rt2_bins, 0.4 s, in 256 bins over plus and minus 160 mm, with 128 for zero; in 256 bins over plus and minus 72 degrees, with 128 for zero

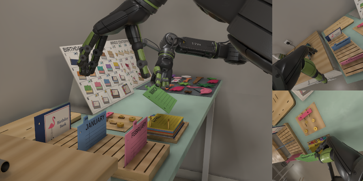R 469 -202 118, -18 95 -25, 30 -19 -94, 0, tips 13 41 124, 17 52 125, 7 45 62, -10 43 56, -22 41 51. L 457 239 240, 0 0 -100, -100 0 0, 96, tips 15 12 123, 21 -106 124, 4 -106 125, -13 -107 122, -28 -104 102. Base. Camera 261 763 331, 27 -93 -23, -96 -29 2

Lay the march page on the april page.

0 120 113 109 130 164 126 255 129 128 128 128 128 128 128 128 128 128 128 128 128 128 128 128 128 128 128 128 128 0 128 128 128 128 128 128 128 128 128 128 128 128 128 128 128 128 128 128
